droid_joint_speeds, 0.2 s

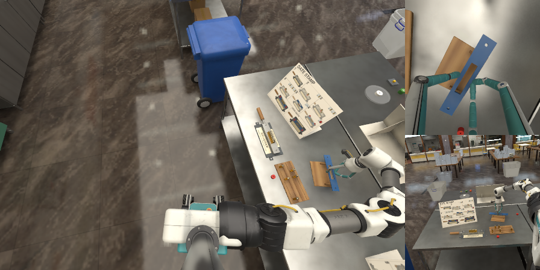R joints 38 87 -70 48 -71 64 -133, 325 -800 910, 0 -2 -100, -1 -100 2, 22, tips 0 -41 199, 3 4 199, -5 4 198. Torso joints 494. Base. Camera 36 -14 1997, 42 3 -91, 4 -100 -1

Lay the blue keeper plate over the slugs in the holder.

[0.00, 0.61, 0.12, 1.35, -0.62, -0.50, 1.00, 0.80, 0.000, 0.000, 0.000, 0.000, 0.000, 0.000, 0.000, 0.000, 0.000, 0.000, 0.000, 0.000, 0.00]
